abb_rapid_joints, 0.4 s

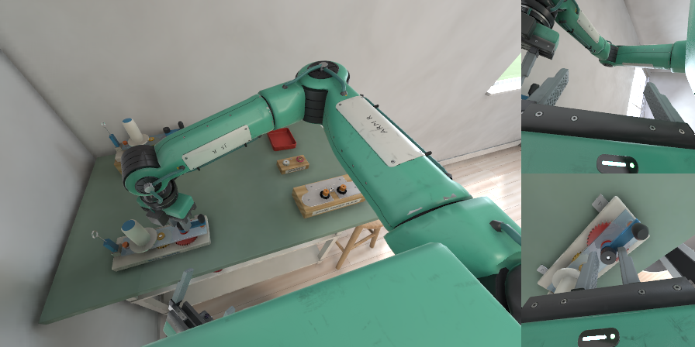R joints 96 4 -100 105 -88 79 -44, 423 106 77, 1 0 -100, -57 -82 -1, 29. L joints -47 4 -18 127 145 -61 -136, 239 56 97, 48 -52 70, -80 -59 11, 110. Torso joints 578. Base. Head -17 48. Camera 128 -22 547, 64 -20 -74, -29 -96 0
T_ROB_R: MoveAbsJ [95.9,3.6,-100.1,105.5,-87.7,79.2,-44.3], vmax, fine, tool0;
T_ROB_R: g_MoveTo 28.6;
T_ROB_L: MoveAbsJ [-46.9,3.7,-17.5,126.6,144.9,-61.0,-136.0], vmax, fine, tool0;
T_ROB_L: g_MoveTo 110.0;
Set_torso [577.6];
Set_base [0.0,0.0,0.0];
Set_head [-16.9,48.0];

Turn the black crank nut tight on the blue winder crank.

T_ROB_R: MoveAbsJ [95.8,3.8,-99.8,105.5,-87.6,79.3,-97.6], vmax, fine, tool0;
T_ROB_L: MoveAbsJ [-47.0,3.7,-17.6,126.9,144.9,-60.7,-135.9], vmax, fine, tool0;
Set_torso [575.6];
Set_base [0.0,-0.1,0.0];
Set_head [-16.8,48.0];
